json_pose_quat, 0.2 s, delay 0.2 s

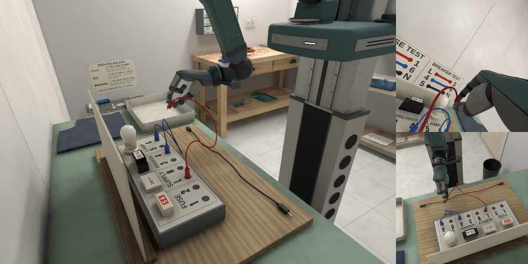R 499 -56 212, 69 -1 -72, 69 -28 66, 0, tips 15 36 124, 16 57 126, 7 45 63. Camera 697 591 461, -34 -81 -47, -91 41 -5
{"arm": {"position": [0.499, -0.056, 0.212], "rotation": [0.225, 0.743, 0.557, 0.296], "gripper": 0.000, "thumb": [0.015, 0.036, 0.124], "index": [0.016, 0.057, 0.126], "middle": [0.007, 0.045, 0.063]}}

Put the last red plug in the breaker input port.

{"arm": {"position": [0.523, -0.004, 0.211], "rotation": [0.048, 0.786, 0.502, 0.357], "thumb": [0.017, 0.045, 0.121], "index": [0.017, 0.048, 0.123], "middle": [0.006, 0.045, 0.063]}}
